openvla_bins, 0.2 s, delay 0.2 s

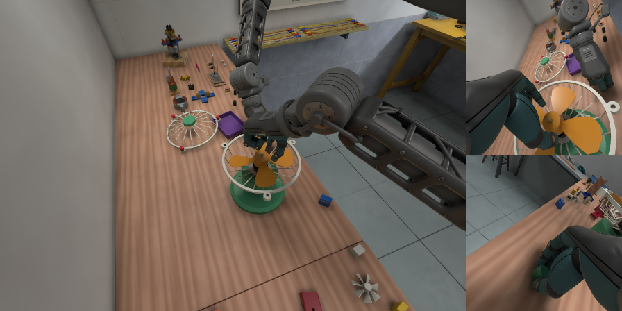R 103 -49 751, 1 64 77, 49 66 -57, 20, tips 16 28 124, 24 63 126, 5 62 125, -10 43 56. L 71 -14 508, 1 64 77, 75 50 -43, 32, tips 15 -14 124, 15 -79 125, 6 -44 74, -10 -40 66. Base. Camera 560, -1 -64 -76

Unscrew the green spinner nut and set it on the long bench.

127 120 118 128 129 128 132 128 120 128 128 139 128 128 138 128 128 127 132 128 132 134 128 128 128 85 128 128 128 128 128 128 128 128 128 128 128 128 128 128 128
